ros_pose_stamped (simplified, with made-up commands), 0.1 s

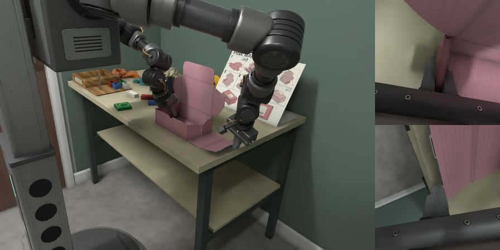R 516 -294 18, 25 33 -91, -4 94 33, 0. L 495 75 29, 51 2 -86, 4 -100 0, 9. Base. Camera -215 -874 521, 58 69 -42, 77 -63 3
right_pose: {position: {x: 0.5163, y: -0.2936, z: 0.0182}, orientation: {x: 0.004, y: 0.977, z: 0.170, w: 0.126}}
right_gripper: {position: 0.0000}
left_pose: {position: {x: 0.4951, y: 0.0755, z: 0.0288}, orientation: {x: -0.965, y: -0.019, z: -0.263, w: 0.006}}
left_gripper: {position: 0.0094}
base: {forward: 0.0000, left: 0.0000, turn_left: 0.000}

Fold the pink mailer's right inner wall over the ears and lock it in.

right_pose: {position: {x: 0.5209, y: -0.2790, z: 0.0445}, orientation: {x: 0.015, y: 0.967, z: 0.208, w: 0.145}}
right_gripper: {position: 0.0300}
left_pose: {position: {x: 0.4972, y: 0.0765, z: 0.0215}, orientation: {x: -0.961, y: -0.019, z: -0.276, w: 0.007}}
left_gripper: {position: 0.0076}
